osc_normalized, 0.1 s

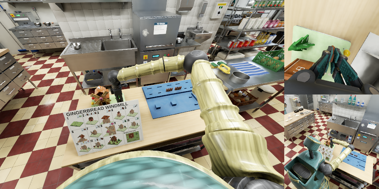R 705 95 943, 0 0 -100, -98 -18 0, 7. Base. Head -8 45. Camera 131 -12 1566, 70 -10 -71, -14 -99 0

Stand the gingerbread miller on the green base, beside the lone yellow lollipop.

[0.000, -0.001, -0.026, 0.000, 0.000, 0.000, 1.00, 0.000, 0.000, 0.000, 0.000, 0.000]
